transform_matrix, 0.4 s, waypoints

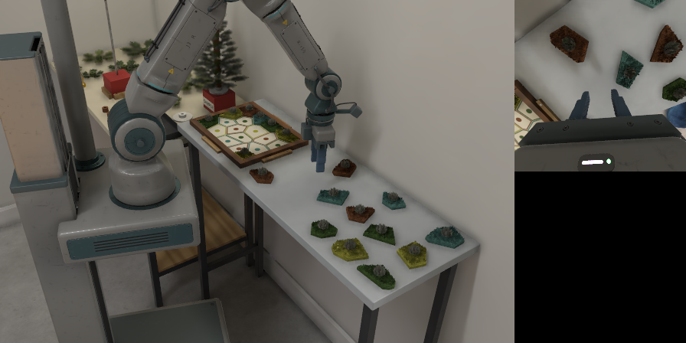R 499 48 850, 0 0 -100, -5 -100 0, 40. Camera 96 -1091 1621, 17 81 -55, 98 -21 -1
matrix: 0.999 -0.046 -0.001 0.499 -0.046 -0.999 0.000 0.048 -0.001 0.000 -1.000 0.850; gripper: 0.040

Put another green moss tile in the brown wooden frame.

matrix: 0.998 -0.055 -0.001 0.553 -0.055 -0.999 0.000 -0.099 -0.001 0.000 -1.000 0.850
